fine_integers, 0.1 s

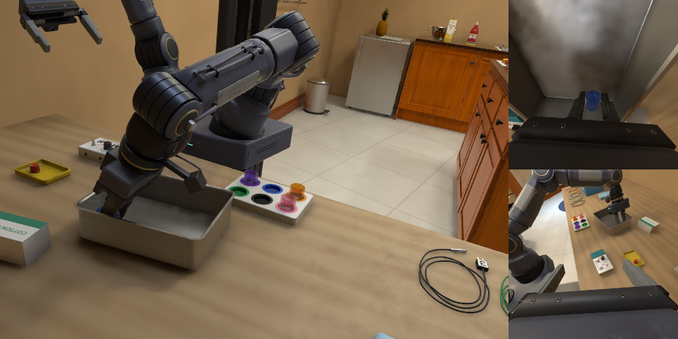R 445 -49 1051, -1 83 -56, 99 -6 -11, 110. L 626 321 845, 13 -40 -91, 95 32 -1, 29. Camera 955 786 1202, -77 -48 -42, -57 81 11
44465,-4869,105077,-17118,-15147,-7940,11000,62640,32068,84491,16116,22485,-3647,2901

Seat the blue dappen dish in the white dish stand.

44465,-4881,105079,-17112,-15150,-7955,11000,62525,32099,86896,16277,22688,-3373,2301
